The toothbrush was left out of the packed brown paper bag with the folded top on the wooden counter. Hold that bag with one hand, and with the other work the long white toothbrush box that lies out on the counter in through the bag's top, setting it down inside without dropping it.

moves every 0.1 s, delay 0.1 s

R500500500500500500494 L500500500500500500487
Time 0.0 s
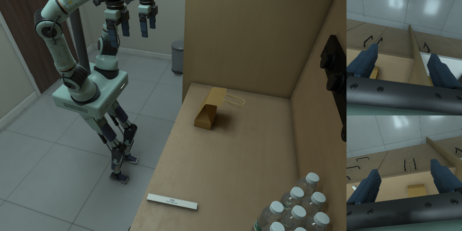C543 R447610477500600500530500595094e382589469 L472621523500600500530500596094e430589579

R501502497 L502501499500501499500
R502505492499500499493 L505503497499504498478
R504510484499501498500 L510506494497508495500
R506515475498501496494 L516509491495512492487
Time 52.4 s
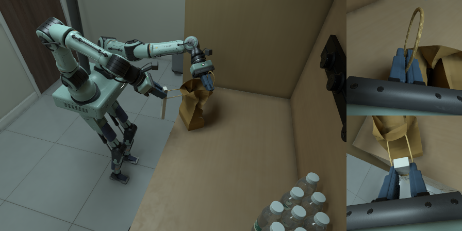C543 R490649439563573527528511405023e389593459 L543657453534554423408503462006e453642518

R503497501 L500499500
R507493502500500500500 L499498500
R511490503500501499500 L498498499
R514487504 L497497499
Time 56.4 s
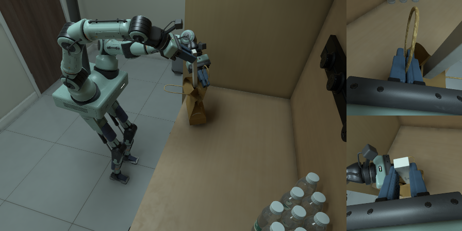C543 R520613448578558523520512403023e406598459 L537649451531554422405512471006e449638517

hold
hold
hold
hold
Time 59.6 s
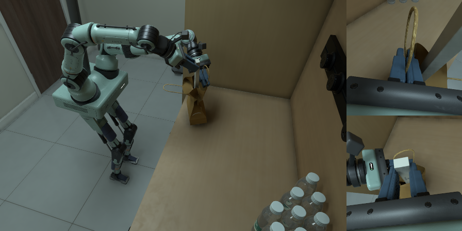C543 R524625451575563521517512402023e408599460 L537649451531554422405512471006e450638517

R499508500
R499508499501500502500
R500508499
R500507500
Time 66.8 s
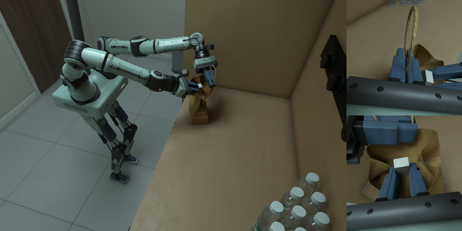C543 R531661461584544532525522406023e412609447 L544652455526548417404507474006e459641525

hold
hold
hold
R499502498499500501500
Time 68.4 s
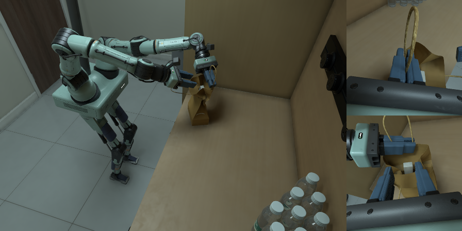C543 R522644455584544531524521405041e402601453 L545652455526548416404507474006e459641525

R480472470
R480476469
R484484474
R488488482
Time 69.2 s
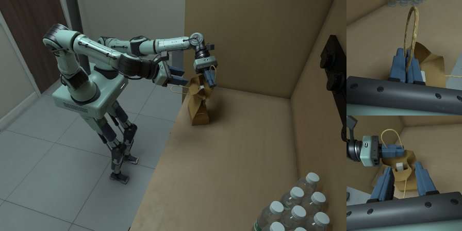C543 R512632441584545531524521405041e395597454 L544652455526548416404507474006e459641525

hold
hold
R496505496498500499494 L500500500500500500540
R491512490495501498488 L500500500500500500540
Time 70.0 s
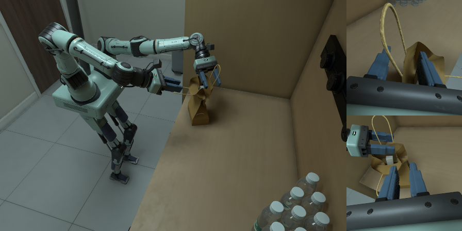C543 R506640435587542524523509403023e392596454 L545652455526548416404507474050e459641525

R477554498494502493500 L503488511501499498500
R480557508497502494495 L502483516502498498500
R484558518499501494500 L499476522502496498500
R488556523500501495497 L494473526503494499500
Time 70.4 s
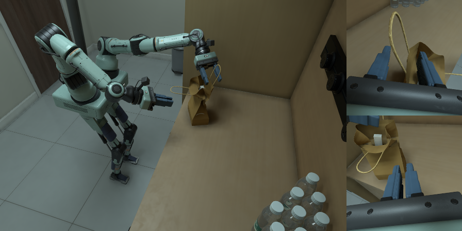C543 R498659434591537519520501402012e389597453 L545648459528549418404509473050e459639525

R495553531500501495500 L488469530504490499500
R502549537501501495500 L482468531506487499500
R508545542500501496500 L473467530507484499500
R512541543500501497500 L464467527508483500500
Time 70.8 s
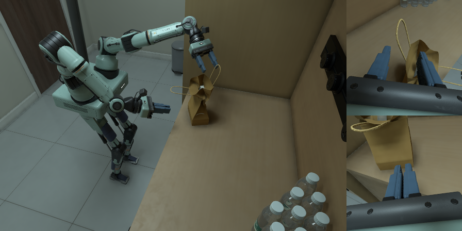C543 R497677445593531519519500402007e393601448 L541637469539553424408512462050e450632521

R518535542500502498500e531525485 L455469522509482501500e445488475
R523528539500502498500 L449471519509483502500e443487480
R528520535 L446474515509485503500e443485486
R529514532 L448477514508487503500e444479495
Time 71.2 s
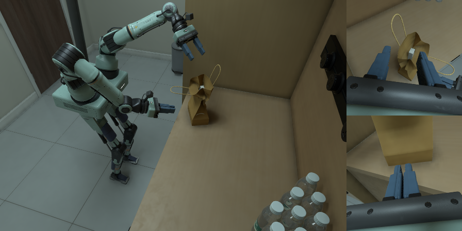C543 R502688458594528517518500402007e404610442 L528628477551559437417516447050e431627512

R524509525500501500500 L457483511506490503500e456483499
R517506518 L469489508504493503500
R509503509 L483494504
L493497501502498501500
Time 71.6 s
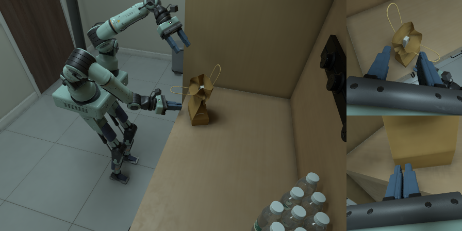C543 R511692468595528516517500401007e413615442 L511621481557565449424517437050e415621511

hold
hold
hold
R502500500
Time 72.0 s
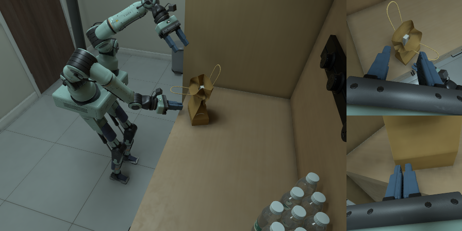C543 R512692468595528516517500401007e414616443 L511620481557566451425518437050e413621511

R506500500
R512501501
R516501501
R519501501
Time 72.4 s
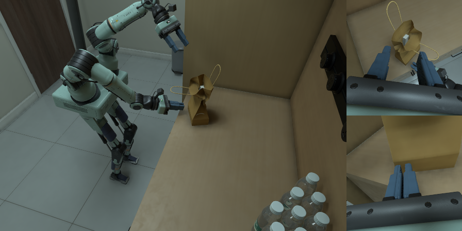C543 R514693468595528516517500401007e415616443 L511620481557566451425518437050e413621511

R519501500
R518501500
R517500499
R515500499
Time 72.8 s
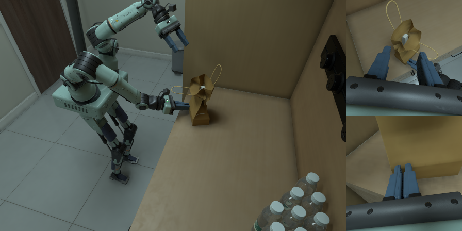C543 R521693468595528516517500401007e419619443 L511620481557566451425518437050e413621511

R514500498
R514500498
R514500499
R513500499
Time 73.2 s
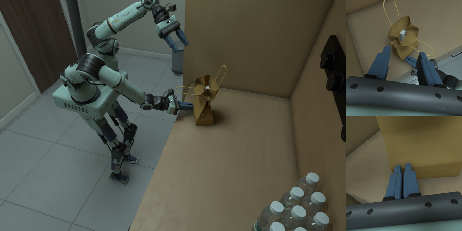C543 R526693468595528516517500401007e422621444 L511620481557566451425518437050e413621511

R512500499
R509500499
R507500499
hold
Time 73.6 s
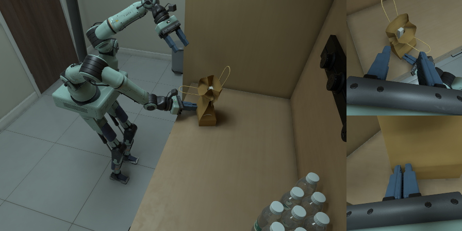C543 R530693467595528516517500401007e424623444 L511620481557566451425518437050e413621511

hold
hold
R499500502
R497500504
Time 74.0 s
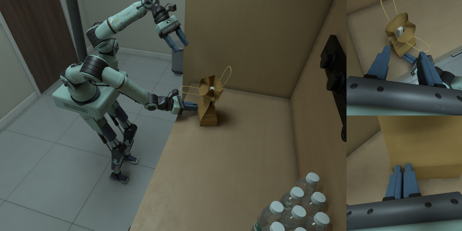C543 R531693467595528516517500401007e424623444 L511620481557566451425518437050e413621511

R496500508
R497500511
R500500512
R504501512
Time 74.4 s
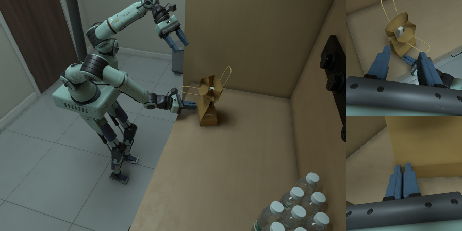C543 R529693469595528516517500401007e424622445 L511620481557566451425518437050e413621511

R507501509
R510500507
R512500505
R513500504
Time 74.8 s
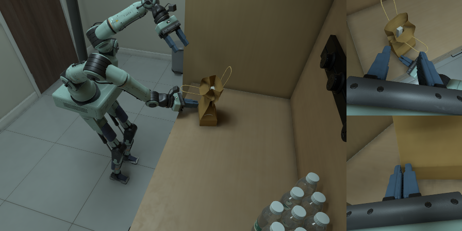C543 R532693473595528516517500401007e427623447 L511620481557566451425518437050e413621511

R513500504
R512500503
R509500502
R506500502
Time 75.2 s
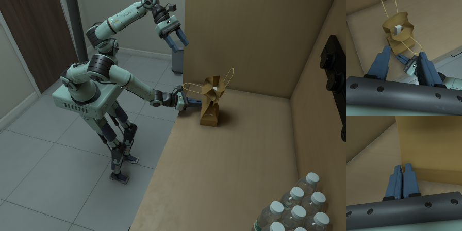C543 R536693474595528516517500401007e429624448 L511620481557566451425518437050e413621511

R503500501
hold
hold
hold
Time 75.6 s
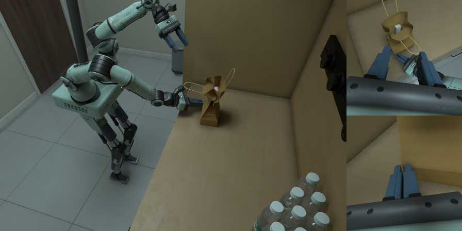C543 R538693475595528516517500401007e430625449 L511620481557566451425518437050e413621511

R495500500
R489500500
R479500500e489492494
R470500500500500500540
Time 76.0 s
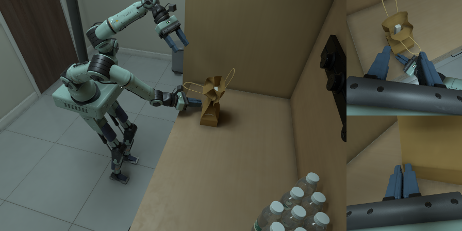C543 R535693475595528516517500401007e429624449 L511620481557566451425518437050e413621511

R463498497500500500540
R458496493500499500540
R454493485500499501540
R451490479500498501533
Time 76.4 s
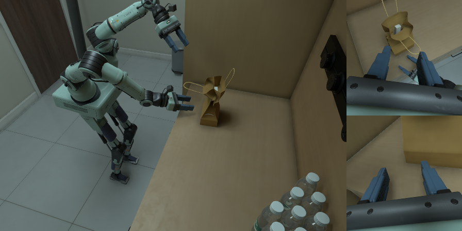C543 R522692473595528516517500401075e423620446 L511620481557566451425518437050e413620511

R449487473500498502500
R448486471499497502500
R448485471
R452486472500497501500
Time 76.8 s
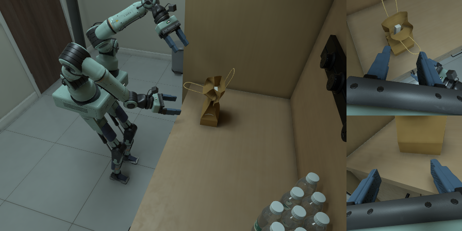C543 R505688464594530518519500402094e409611444 L511620481557566451425518437050e413620511

R461489478500498501500
R473493483
R485496492500499501500
hold
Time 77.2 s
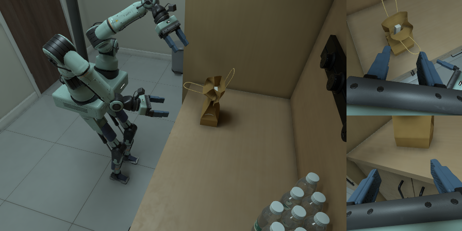C543 R492684458593531520521500402094e396604446 L511620481557566451425518437050e413620511

R499500499
hold
hold
hold
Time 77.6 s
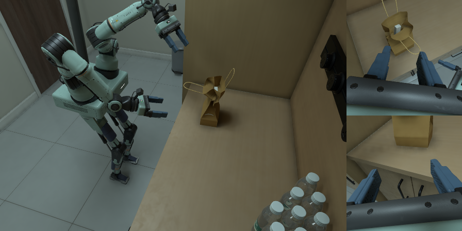C543 R491684457593531521522500402094e395603446 L511620481557566451425518437050e413620511

hold
hold
hold
hold
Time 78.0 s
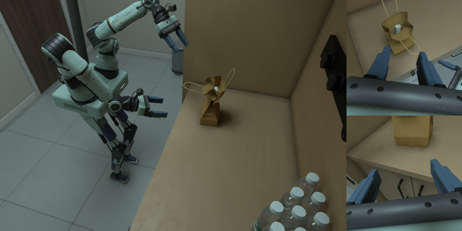C543 R491684457593531521522500402094e395603446 L511620481557566451425518437050e413621511

hold
hold
hold
hold
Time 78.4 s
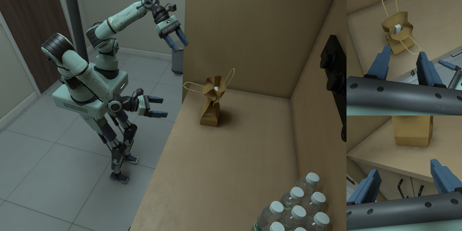C543 R491684457593531521522500402094e395603446 L511620481557566451425518437050e413621511

hold
hold
hold
hold
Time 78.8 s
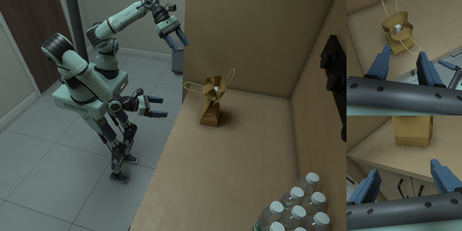C543 R491684457593531521522500402094e395603446 L511620481557566451425518437050e413620511

done
